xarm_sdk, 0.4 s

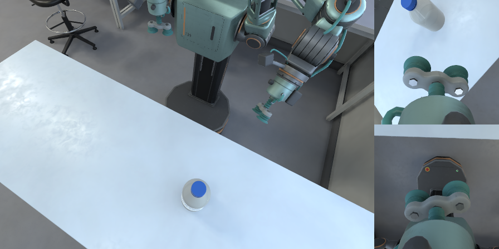R 453 6 1211, 4 6 -100, 28 -96 -5, 40. L 552 377 1172, 61 -13 -78, -77 -33 -55, 40. Camera 887 325 1589, -45 -20 -87, -49 87 5
right.set_servo_cartesian([453.4, 5.6, 1210.8, -177.1, -3.0, 16.0])
right.set_gripper_position(850)
left.set_servo_cartesian([552.4, 376.9, 1171.7, -144.9, -17.6, -79.1])
left.set_gripper_position(850)

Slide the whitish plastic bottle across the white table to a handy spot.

right.set_servo_cartesian([453.2, 5.4, 1210.9, -177.1, -3.0, 16.0])
left.set_servo_cartesian([646.9, 355.1, 1089.7, -115.4, -10.6, -97.3])
